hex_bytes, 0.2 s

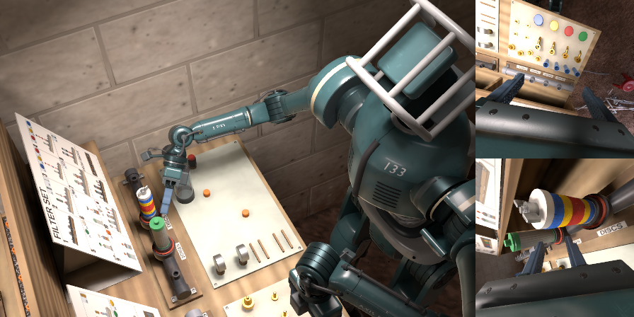R -277 1389 940, -25 63 -73, -15 72 68, 39. L 90 1117 491, 0 100 0, 48 0 -88, 110. Base. Camera 1530, -4 78 62, 100 5 0

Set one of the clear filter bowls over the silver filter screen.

7F883874674175D6A85C4800800800800800800000800800800
